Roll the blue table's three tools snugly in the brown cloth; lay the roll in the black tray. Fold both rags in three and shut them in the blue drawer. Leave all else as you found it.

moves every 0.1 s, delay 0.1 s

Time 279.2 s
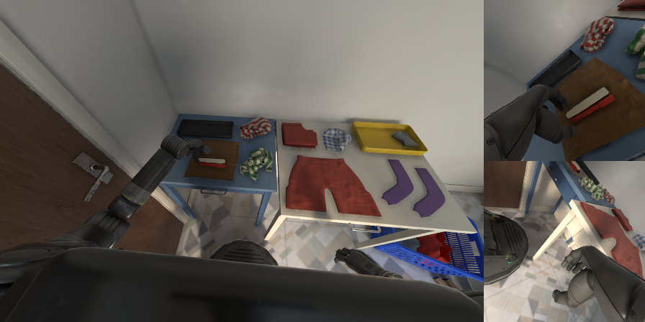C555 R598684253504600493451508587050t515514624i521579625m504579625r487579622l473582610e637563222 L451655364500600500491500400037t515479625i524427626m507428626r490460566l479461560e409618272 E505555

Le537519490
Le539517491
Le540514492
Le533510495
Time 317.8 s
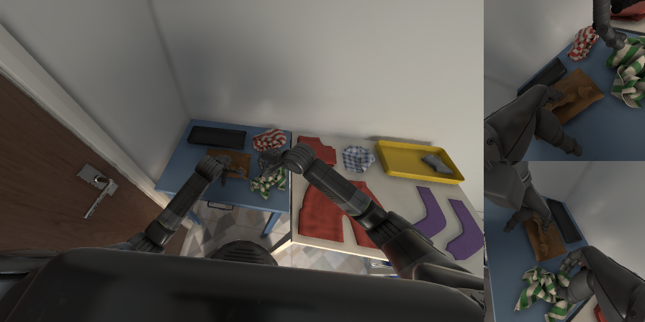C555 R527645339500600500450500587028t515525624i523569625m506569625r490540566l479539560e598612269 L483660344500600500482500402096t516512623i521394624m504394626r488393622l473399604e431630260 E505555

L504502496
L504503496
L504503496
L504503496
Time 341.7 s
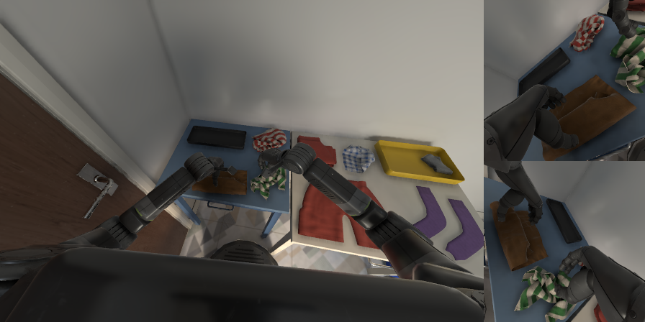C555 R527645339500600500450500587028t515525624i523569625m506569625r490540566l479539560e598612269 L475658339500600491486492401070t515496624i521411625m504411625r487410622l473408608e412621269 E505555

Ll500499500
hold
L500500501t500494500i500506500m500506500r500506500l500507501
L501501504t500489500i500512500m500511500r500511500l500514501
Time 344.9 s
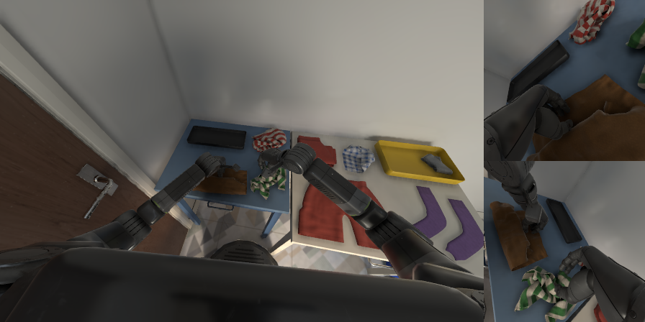C555 R526645339500600500450500587028t515525624i523569625m506569625r490540566l479539560e598612269 L476673352498600492489491401014t515468624i521439625m504438625r487438622l472436609e420622273 E505555

hold
hold
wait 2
L500500499
L500501499
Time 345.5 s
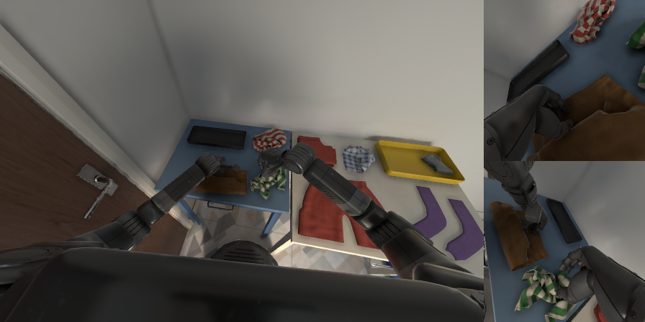C555 R526645339500600500450500587028t515525624i523569625m506569625r490540566l479539560e598612269 L476673352498600492489491401014t515468624i521439625m504438625r487438622l472436609e420622273 E505555

L500502499
L500502499
L500502499
L500503499
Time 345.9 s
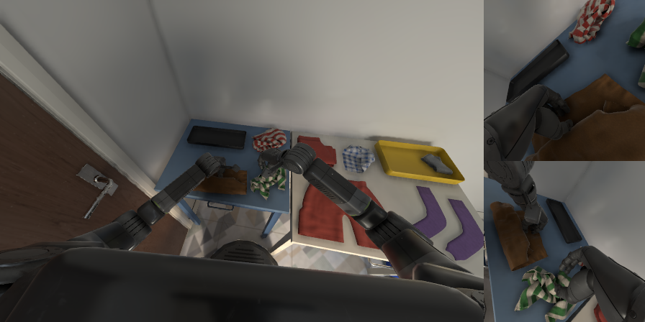C555 R526645339500600500450500587028t515525624i523569625m506569625r490540566l479539560e598612269 L476674352498600492489492401014t515468624i521440625m504438625r487438622l472436609e420623273 E505555

hold
L500502499t500502500i500496501m500498501r500498500l500498500
L500502499500500500500i500495501m500497501
L500502500t500504500i500492501m499495501r500497500l500496500
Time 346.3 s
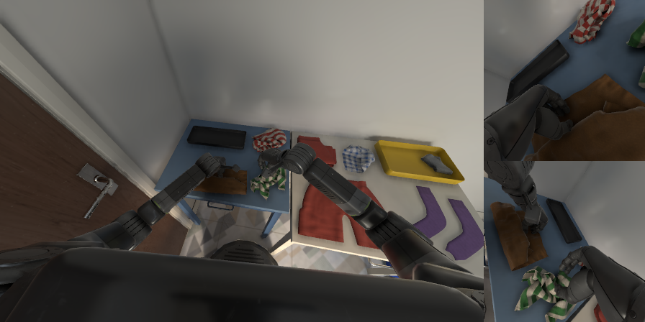C555 R526645339500600500450500587028t515525624i523569625m506569625r490540566l479539560e598612269 L476674352499600492489492401014t515469624i521440625m504439625r487437622l472435609e420623273 E505555

L500502501501500500500i500491501m499494501
L500501502t500504500i500489501m499492501r500497500l500496500
L500502503501500500500i500490501m500492501
L500502503t500504500i501489501m500491500r500496500l500497500
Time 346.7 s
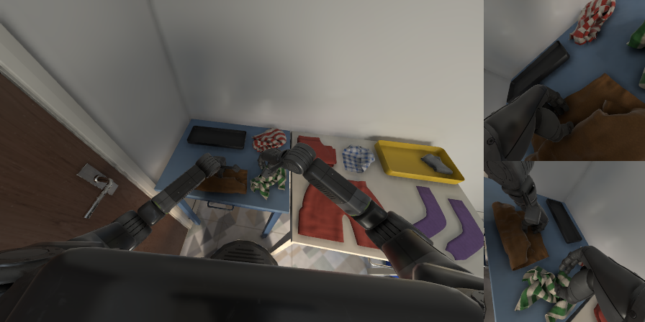C555 R526645339500600500450500587028t515525624i523569625m506569625r490540566l479539560e598612269 L476674353499600493489493401024t515472624i521434625m503434625r487433622l472431609e421623273 E505555

L500502503501500500500
Lt500506500i501490501m500493501r500496500l500496500
L500502502i500491501m500495501
L500502502500500500500t500507500i500490501m501494501r500497500l500496500
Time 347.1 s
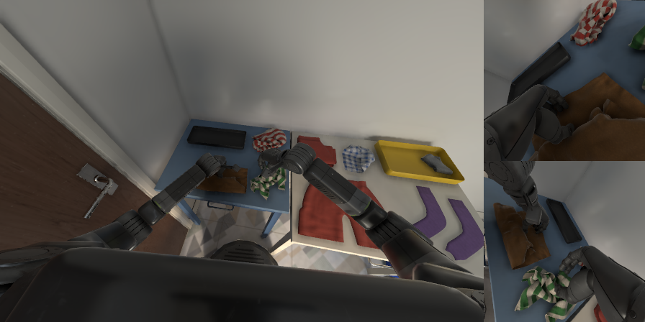C555 R526645339500600500450500587028t515525624i523569625m506569625r490540566l479539560e598612269 L476674354499600495489495401035t515477624i521428625m504426625r487429622l472427609e421623274 E505555

L500502503i500491501
Lt500507501i500490501m500495501r500496500l500497500
L500502502500500500500t500505500
L500502502t500506500i500490500m500495500r500496500l500496500
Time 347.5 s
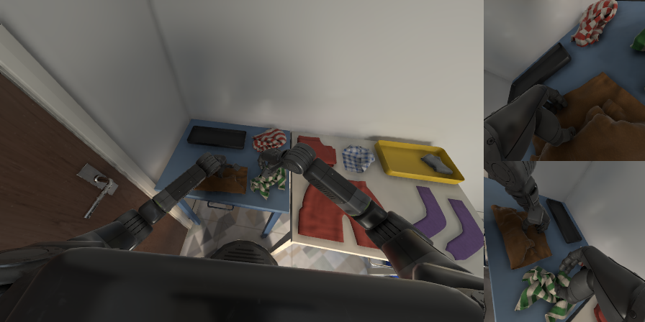C555 R526645339500600500450500587028t515525624i523569625m506569625r490540566l479539560e598612269 L477674355499600495489495401046t515483625i521423626m504422625r487425622l472423609e421623274 E505555

L500502503m500496500
L500502502500500500500t501506500i500490500m500495500r500497500l500496500
L500501502
L500501502t501506500i501492499m500495500r500496500l501497500
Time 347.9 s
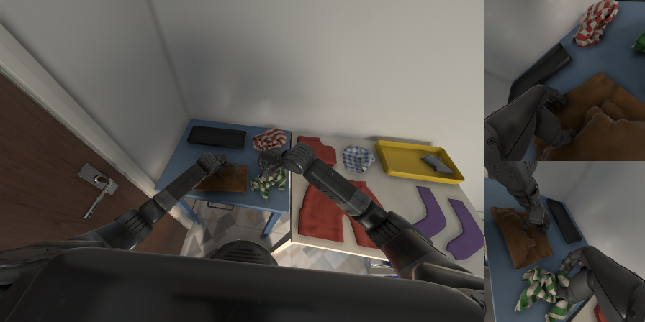C555 R526645339500600500450500587028t515525624i523569625m506569625r490540566l479539560e598612269 L477674356499600496489496401055t515487624i521418626m504418625r487421622l472419610e421623274 E505555

L500502503
Lt501506499i500493499m500495500r500496500l500497500
L500501502501500500500i500495500
L500501502t500506500i500495500m500493501r500496500l500497500
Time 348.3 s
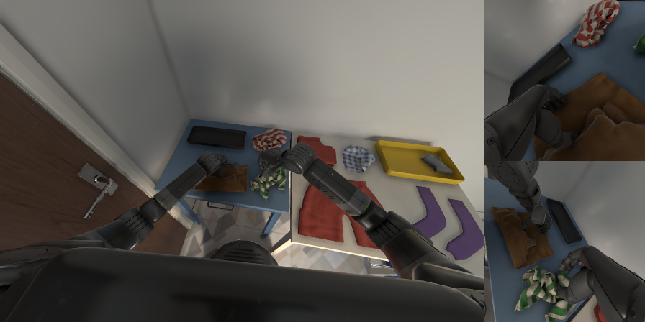C555 R526645339500600500450500587028t515525624i523569625m506569625r490540566l479539560e598612269 L477674357499600496489496401063t516492624i521411625m504416625r487417622l472415610e422622275 E505555

L500501502t500505500m500494501l500497500
L500501501t500501500m500496500r500499500l500499500
Lt500492500i500504500m500501500r500504500l500504500
Lt500485500i500509501m500503500
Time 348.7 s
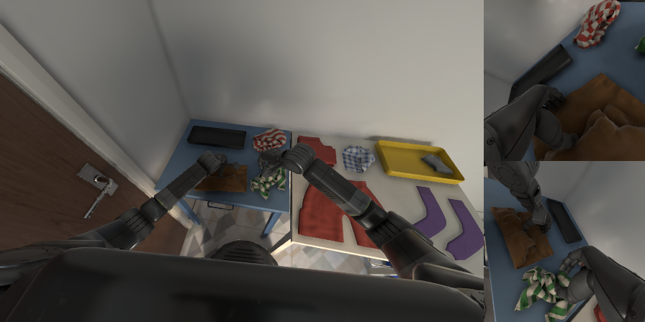C555 R526645339500600500450500587028t515525624i523569625m506569625r490540566l479539560e598612269 L477674358499600497489497401068t515494624i521409625m504414625r487415622l472413610e422622275 E505555

Lt500481499i499511501m500505500
L499502500t500489499m500505500r500503500l500503500
L499502499t500509501i500501500m500500501r500498500l500497500
Lt500515501i500497500m500496501r500495500l501497500
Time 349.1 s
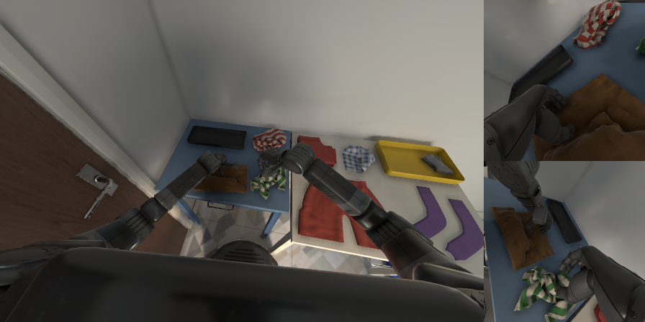C555 R526645339500600500450500587028t515525624i523569625m506569625r490540566l479539560e598612269 L477674358500600498488498401044t515477623i521418626m504419625r487419622l472418610e422622275 E505555

Lm500496500l501497500
Li501497500l500498500
Lm500497500
Li501497499
hold
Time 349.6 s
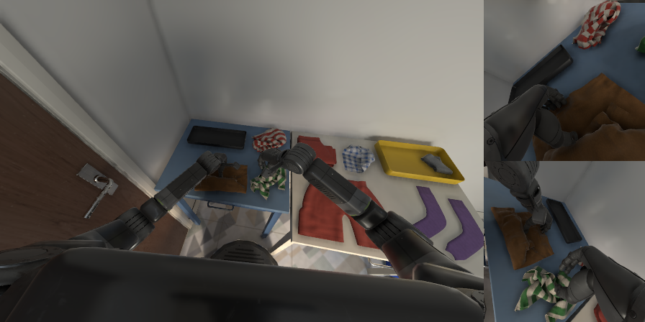C555 R526645339500600500450500587028t515525624i523569625m506569625r490540566l479539560e598612269 L477674358500600498488498401061t515491624i521416626m504415625r487414622l472412610e422622275 E505555

L500499500500500500500
L500495501i500499500
L500491502499500500500t500502500i499499501m499497501r500499500l500499500
L500485499t500507500i499494501m500493500r500493500l500494498
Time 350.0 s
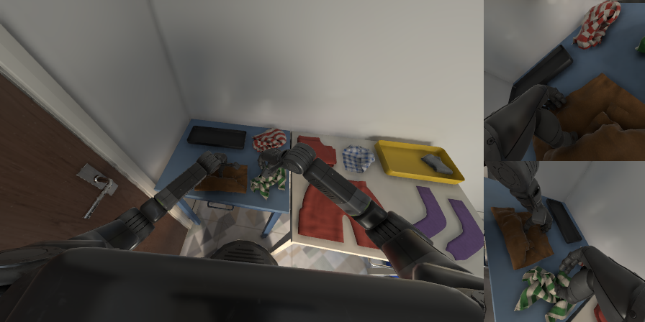C555 R526645339500600500450500587028t515525624i523569625m506569625r490540566l479539560e598612269 L477674358500600498489498401063t515492624i522413625m504414625r487414622l472412610e422622275 E505555

L499482495t500509500i500493500m500492500r500491500l500492497
L499480492i500495500
L499480491m500498500
L499486486
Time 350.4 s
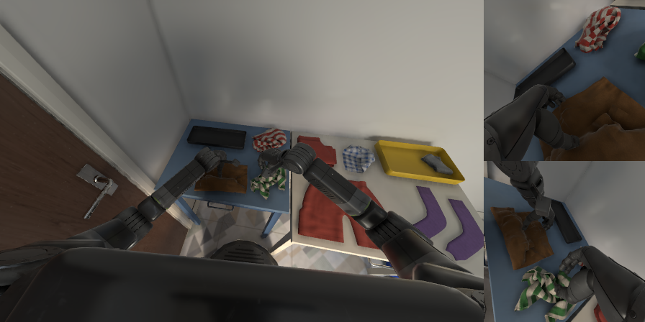C555 R526645339500600500450500587028t515525624i523569625m506569625r490540566l479539560e598612268 L477668357500600497489497401079t515500624i521406625m504406625r487406622l472406607e421622275 E505555

L498494481501500500500
L498499477
L498500476502500500500
L498500477
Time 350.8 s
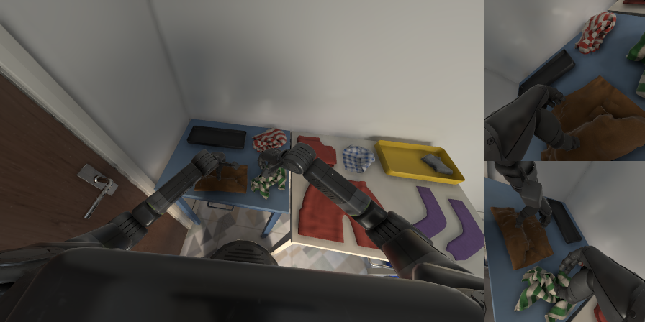C555 R526645339500600500450500587028t515525624i523569625m506569625r490540566l479539560e598612268 L476664351500600498489498401081t515501624i521405626m504406625r487405622l472405607e418622271 E505555

L498500477502499500500
L499500477
L499501477501500500500
L499505484
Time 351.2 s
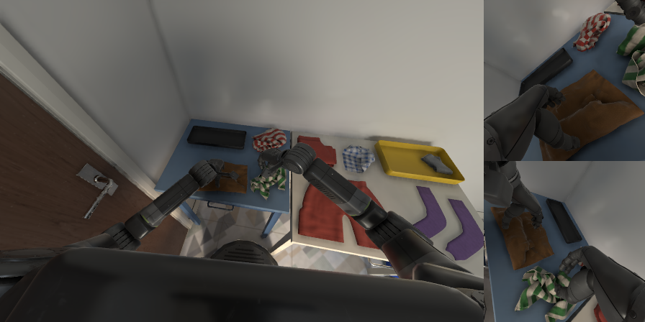C555 R527645339500600500450500587028t515525624i523569625m506569625r490540566l479539560e598612269 L475665342500600500490500401081t515501624i521405626m504406625r487405622l472405607e414624264 E505555

L499509491
L500512497
L500514498e499500498
L500512499
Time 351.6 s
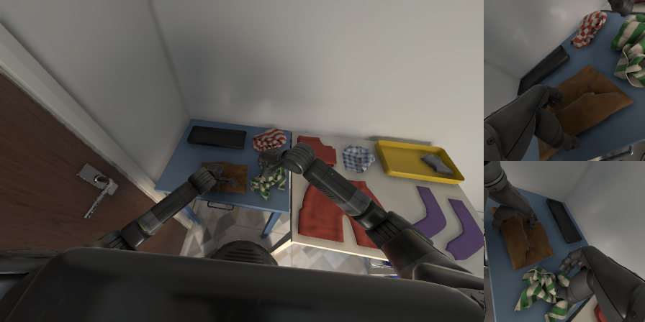C555 R527645339500600500450500587028t515525624i523569625m506569625r490540566l479539560e598612269 L475668338500600501489500401081t515501624i521406626m504406625r487405622l472405607e413624260 E505555

L500510500
L500508500
L500508499
L500506499
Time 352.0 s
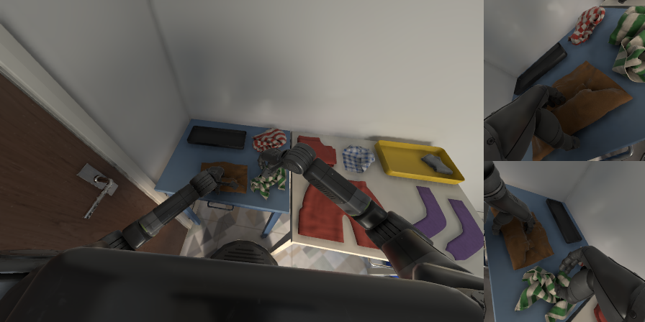C555 R527645339500600500450500587028t515525624i523569625m506569625r490540566l479539560e598612269 L475672337500600500489500401081t515501624i521406626m504406625r487405622l472405607e413625260 E505555

hold
hold
hold
Lt500496500i500504500m500504500r500504500l500504502
Lt500495500m500505500l500505502
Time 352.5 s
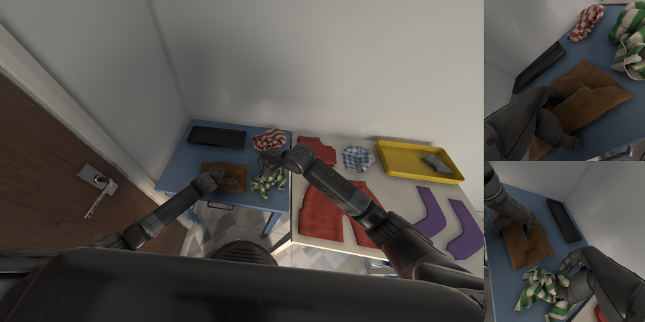C555 R527645339500600500450500587028t515525624i523569625m506569625r490540566l479539560e598612269 L475674337500600500489500401080t515501624i521406626m504406625r487405622l472405607e414625259 E505555

Lt500495500i500504500m500505500r500504500
Lt499495500i500504500m500505500r500505500l500505501
Lt499495500i500504500m500505500l500505500
Lt500495500i500504500m500505500r500505500l500504500
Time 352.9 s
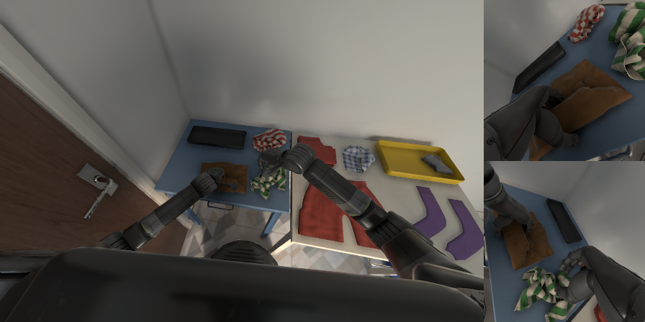C555 R527645339500600500450500587028t515525624i523569625m506569625r490540566l479539560e598612269 L475674337500600500489500401068t515494624i521411626m504412625r487411622l472413610e414625259 E505555

Lt500496500i500504500m500505500r500505500l500504500
Lt500496500i500504500m500505500r500505500l500505500
Lt500496500i500505500m500505500r500505500
Lt500496500i500505500m500505500r500505500l500504500
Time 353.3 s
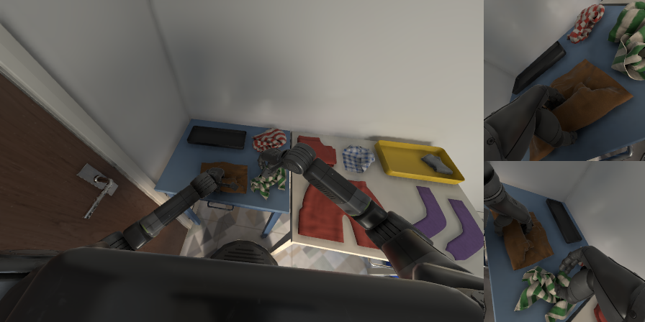C555 R527645339500600500450500587028t515525624i523569625m506569625r490540566l479539560e598612269 L475674337500600500489500401058t515490624i521416626m504417626r487418622l472419609e414625259 E505555

Li500505500m500506500r500505500l500505500
Lt500500499r500505500l500505500
Li500505500m500506499r500505500l500505500
Lt500499500i500505500m500506499r500506500l500505500
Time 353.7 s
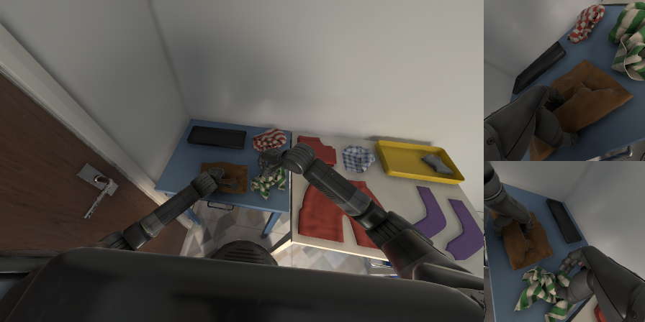C555 R527645339500600500450500587028t515525624i523569625m506569625r490540566l479539560e598612269 L475674337500600501489500401058t515493624i521420626m504421626r487423622l472425609e414625259 E505555

Li500505500m500506500r500506500l500505500
Li500505500r500506500l500505500
Lt500497501i500506500m500506500r500506499l500505500
Li500506499m500507499r501507499l500505500
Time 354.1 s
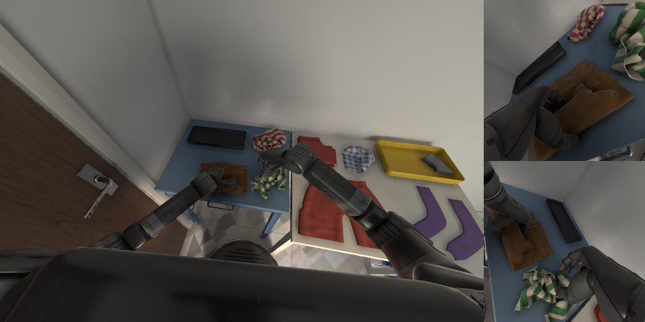C555 R527645339500600500450500587028t515525624i523569625m506569625r490540566l479539560e598612269 L475674337500600501489500401058t515497624i521424626m504425626r487428622l472431609e414625259 E505555

Lt500497500i500507499m500507499l500505500
Lt500498500i500506500m500507499r500506500l500506500
Lr500505500l500506500
Li500506499m500502499r500506500l501506500
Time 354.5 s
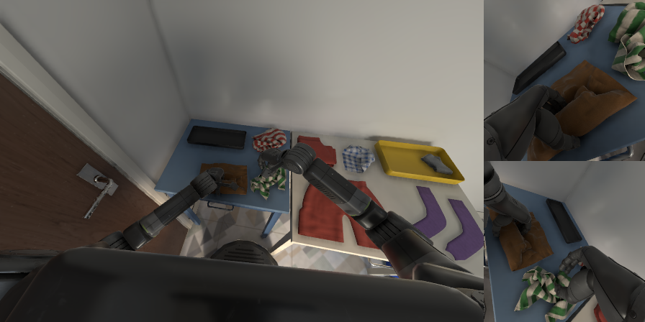C555 R527645339500600500450500587028t515525624i523569625m506569625r490540566l479539560e598612269 L475674337500600501489500401057t516501624i521428626m504430626r487433622l472438609e414625259 E505555

Lt499497500i500508499r500507499l501506500
Li500503499m500502499r500503499l500502500
Lt499491501i500505499m500503500l500492500
Lt499486501i500507498m500504499r501503499
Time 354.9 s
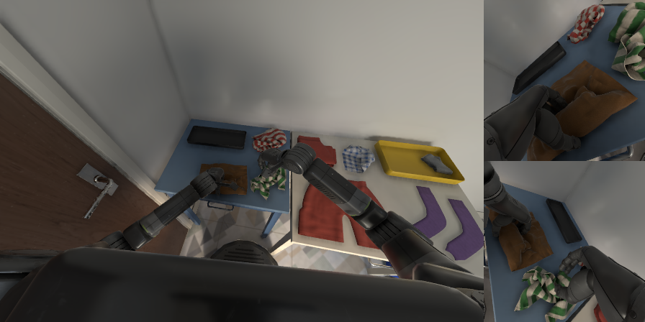C555 R527645339500600500450500587028t515525624i523569625m506569625r490540566l479539560e598612269 L475674337500600500489500401057t517502624i521429626m504431625r487434622l472444609e414625259 E505555

Lt499483501i500508499
hold
hold
Li500508498
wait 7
L500500500501500500500
hold
hold
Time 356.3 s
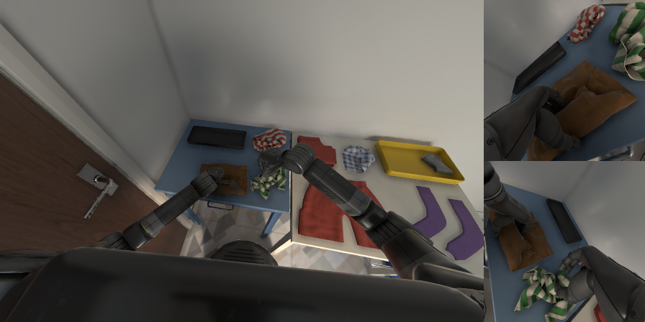C555 R527645339500600500450500587028t515525624i523569625m506569625r490540566l479539560e598612269 L475674338500600501489501401056t516501624i521429626m504431625r487434622l472435609e414625259 E505555

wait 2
L500499500500501500500
L500498500
hold
L500498500500501500500
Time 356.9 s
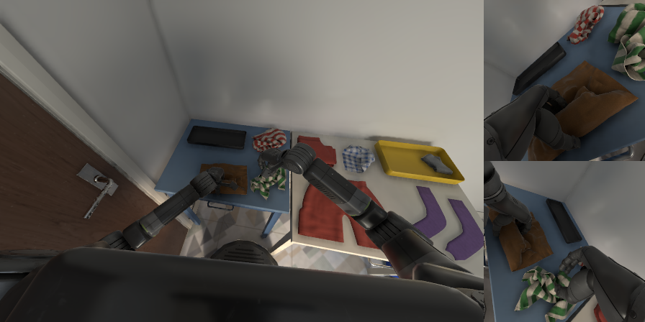C555 R527645339500600500450500587028t515525624i523569625m506569625r490540566l479539560e598612269 L475673338500600501488501401056t516501624i521429625m504431625r487434622l472435609e413625260 E505555

L500498500500502500500
L500498500
L500499500500502500500t499486501i500507499
Lt499491500i500503500
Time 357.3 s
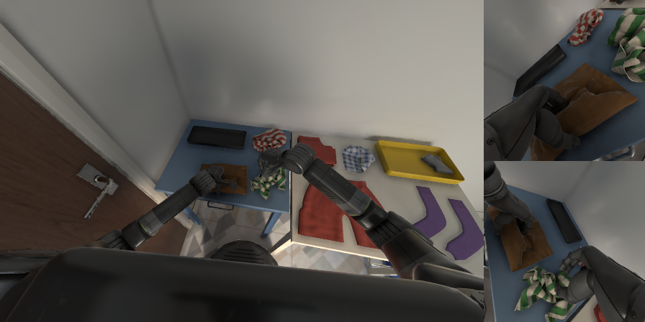C555 R526645339500600500450500587028t515525624i523569625m506569625r490540566l479539560e598612269 L475672338500600501487501401051t516498625i521432625m504432625r488437622l472435609e413624260 E505555

L500502500t499491500i500503500
L500501500500501500500t499489500i500504499r500501500
L500501500500502500500t499487500i500506499m501504500l500501500
L499500500t500487500m501505499
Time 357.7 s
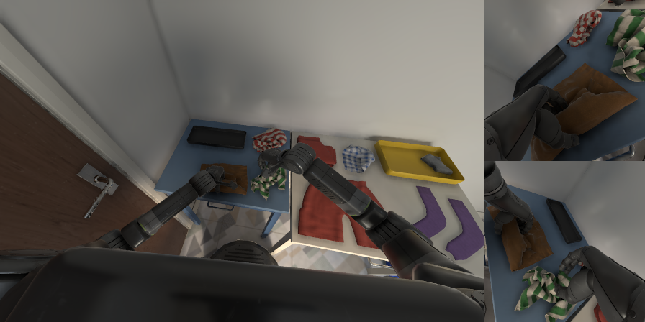C555 R527645339500600500450500587028t515525624i523569625m506569625r490540566l479539560e598612269 L475671338500600502485502401050t516497625i521432625m504432625r488438622l472435609e412624261 E505555

L500500500499501500500i500506500m500505500r500501500l500503500
L500499500499501500500t500491499i500508499m500508500l500507500
L500498500t500492499i500508499m500508500l500508500
L500498500500501500500i500507499m500507500r500501500l500508500
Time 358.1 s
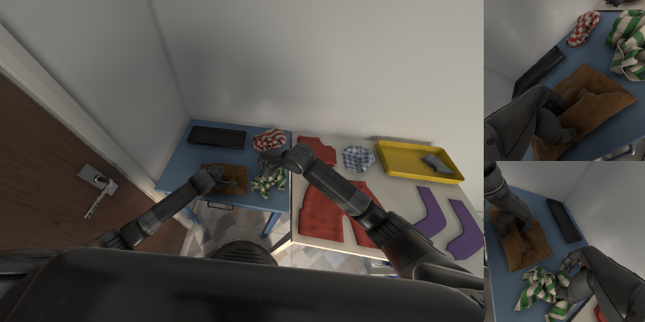C555 R527645339500600500450500587028t515525624i523569625m506569625r490540566l479539560e598612269 L475671338500600501483501401025t516481624i521442624m504441624r488439622l472441610e412624261 E505555

Lt500499500i500504501m500505501l500507500
Lt500499500i500504500m500504500
Lt500497500i500505500m500504500l501504499
Lt500495499i499505499m500504499
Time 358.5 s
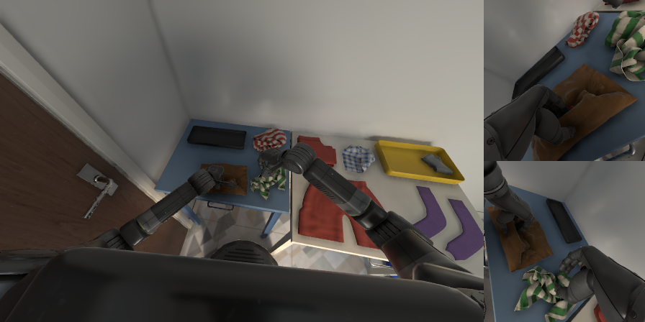C555 R527645339500600500450500587028t515525624i523569625m506569625r490540566l479539560e598612269 L475671338500600501483501402018t516480624i521446625m504447625r488440622l472449610e412623261 E505555

Lt500494499i499506499m500504499
Lt500493499m500505499
hold
Lt500492499i500506498
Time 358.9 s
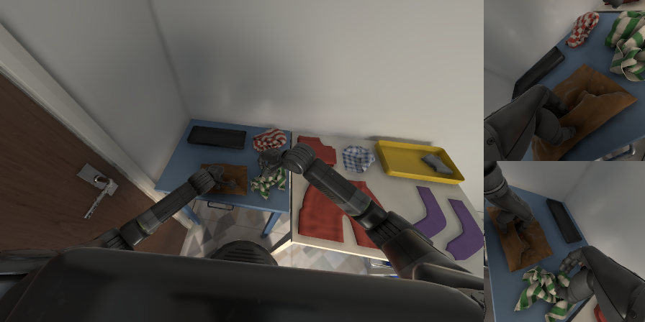C555 R527645339500600500450500587028t515525624i523569625m506569625r490540566l479539560e598612269 L475671338500600501483501402017t515481624i521448626m504449626r488440622l473451609e412623261 E505555

Lt500491499i500507498m500505498
hold
Lt500490499
hold
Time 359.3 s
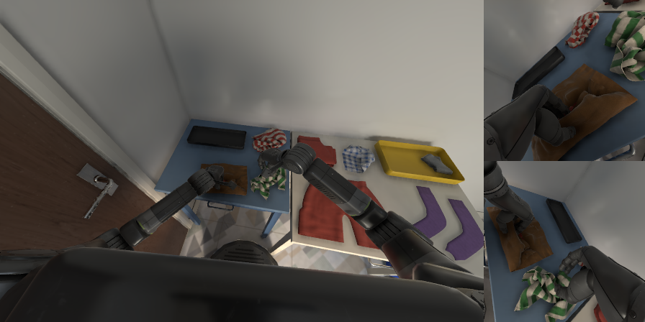C555 R527645339500600500450500587028t515525624i523569625m506569625r490540566l479539560e598612269 L475671338500600501483501402017t515482625i521449626m503450626r488440622l473451609e412623261 E505555

Lt500486498i499508497m501506498r500501500
Lt500485498i499509497
hold
Lt501483497i499510496r500501500
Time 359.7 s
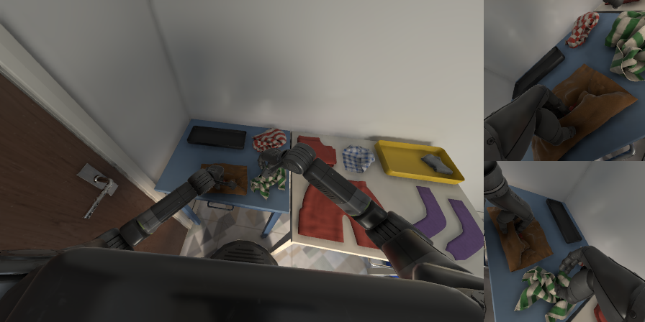C555 R527645339500600500450500587028t515525624i523569625m506569625r490540566l479539560e598612269 L475671338500600501483501402017t515481625i522449626m503450627r488441622l473451609e412623261 E505555

Lt501481497i498511496m501507497
Lt501479496i498512496r500502499
L500499500t501482497i499510496m501506497
L500498501t500487498i500508497m501505497r499500500
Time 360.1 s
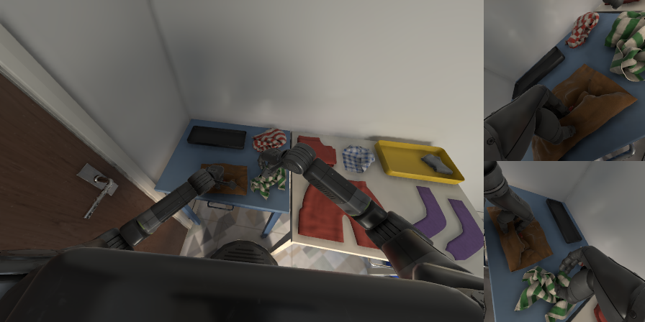C555 R527645339500600500450500587028t515525624i523569625m506569625r490540566l479539560e598612269 L475671338500600501483501402014t515480625i521450625m504451627r488442621l473451609e412623261 E505555

L500497502t500486498r500499501
L500496502i499506498
L500497501
L500497502t501491498r500501500
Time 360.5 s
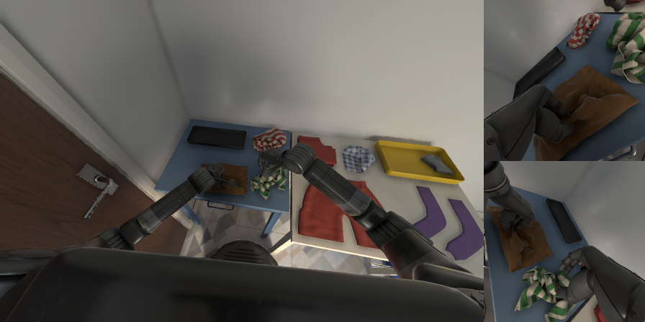C555 R527645339500600500450500587028t515525624i523569625m506569625r490540566l479539560e598612269 L475670339500600501483501402002t515473624i521458623m505454625r488441622l473451609e412623262 E505555

L501497504499500500500t501490498i500501500
L501497505497500501500t501491497i499502499m500502499r500502499
L502496506494500501500t500493498i499502499
L501496507493500501500
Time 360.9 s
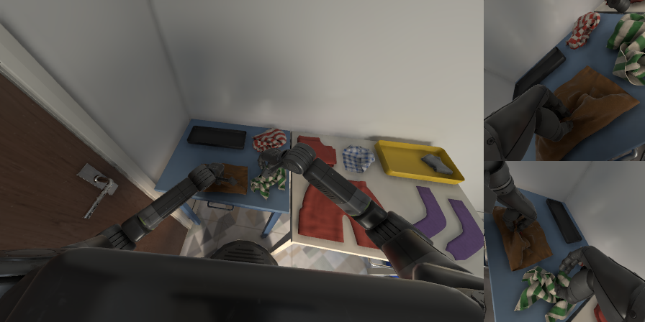C555 R527645339500600500450500587028t515525624i523569625m506569625r490540566l479539560e598612269 L475669340499600498483498402000t515469623i521455624m505455624r488443621l473451609e412623264 E505555

L502497507493500501500
L501497507494500501500r500499500
L501498507493500502500
L501499507492500502500
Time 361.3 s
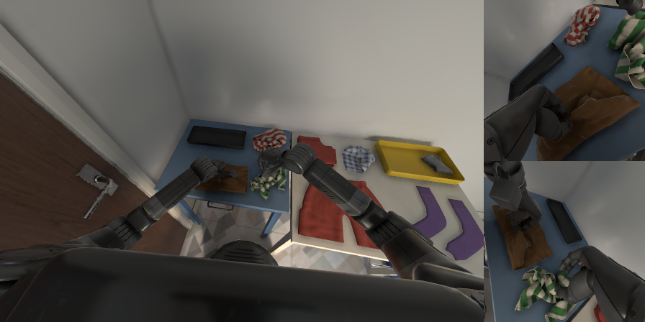C555 R527645339500600500450500587028t515525624i523569625m506569625r490540566l479539560e598612269 L476668343498599489483488402000t515469623i521455624m505456624r488443621l473451609e415622269 E505555

L502501506492500501500
L502502506492500501500
L501502506492500502500
L501501507492500502500
